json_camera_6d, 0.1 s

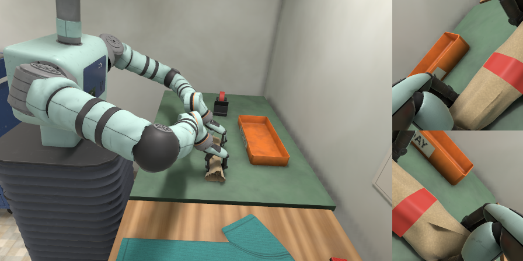R 73 135 846, -4 87 49, 100 6 -3, 22, tips 12 9 104, 17 44 103, 5 43 106. L 83 62 978, -2 87 48, -100 -5 4, 32, tips 11 -6 104, 17 -50 106, 4 -50 107. Base. Camera 1357, 6 -87 -49
{"right": {"position": [0.073, 0.135, 0.846], "rotation": [0.060, -0.487, 0.871, 0.998, 0.060, -0.035], "gripper": 0.022, "thumb": [0.012, 0.009, 0.104], "index": [0.017, 0.044, 0.103], "middle": [0.005, 0.043, 0.106]}, "left": {"position": [0.083, 0.062, 0.978], "rotation": [-0.064, 0.483, -0.873, -0.998, -0.052, 0.044], "gripper": 0.032, "thumb": [0.011, -0.006, 0.104], "index": [0.017, -0.050, 0.106], "middle": [0.004, -0.050, 0.107]}, "base": [0.000, 0.000, 0.000]}

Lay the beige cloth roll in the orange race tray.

{"right": {"position": [0.073, 0.138, 0.847], "rotation": [0.061, -0.487, 0.871, 0.998, 0.057, -0.038], "gripper": 0.005, "thumb": [0.013, 0.029, 0.101], "index": [0.017, 0.039, 0.101], "middle": [0.004, 0.033, 0.102]}, "left": {"position": [0.083, 0.063, 0.979], "rotation": [-0.062, 0.483, -0.873, -0.998, -0.052, 0.042], "gripper": 0.016, "thumb": [0.014, -0.026, 0.102], "index": [0.017, -0.035, 0.101], "middle": [0.004, -0.041, 0.102]}, "base": [0.000, 0.000, 0.000]}
